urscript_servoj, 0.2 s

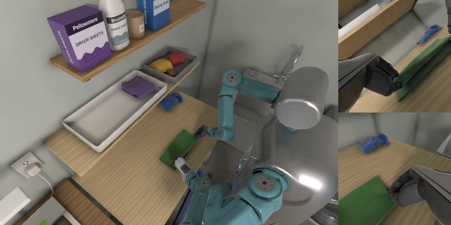R joints 103 1 -119 120 -126 97 30, 421 -17 893, 50 38 -78, 35 -91 -22, 0, tips 17 46 122, 21 54 124, 4 55 125. L joints 75 70 -116 139 -36 -58 109, 426 198 893, 53 -20 -82, -80 21 -56, 0, tips 15 -40 123, 22 -55 125, 4 -52 124. Torso joints 284. Base. Camera 229 590 1787, 36 -56 -75, -82 -57 3
servoj([1.7953, 0.0260, -2.0845, 2.1004, -2.1926, 1.6878, 0.5303]) # right
rq_move(255) # right
set_thumb([0.017, 0.046, 0.122]) # right
set_index([0.021, 0.054, 0.124]) # right
set_middle([0.004, 0.055, 0.125]) # right
servoj([1.3015, 1.2278, -2.0297, 2.4297, -0.6368, -1.0194, 1.8963]) # left
rq_move(255) # left
set_thumb([0.015, -0.040, 0.123]) # left
set_index([0.022, -0.055, 0.125]) # left
set_middle([0.004, -0.052, 0.124]) # left
set_torso([0.284])
set_base([0.000, 0.000, 0.0000])

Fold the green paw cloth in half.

servoj([1.7947, 0.0299, -2.0882, 2.0812, -2.1985, 1.6732, 0.5138]) # right
set_thumb([0.017, 0.057, 0.117]) # right
set_index([0.020, 0.044, 0.120]) # right
set_middle([0.005, 0.052, 0.122]) # right
servoj([1.2981, 1.2258, -2.0278, 2.4204, -0.6413, -1.0138, 1.9021]) # left
set_thumb([0.018, -0.056, 0.117]) # left
set_index([0.020, -0.042, 0.120]) # left
set_middle([0.004, -0.048, 0.122]) # left
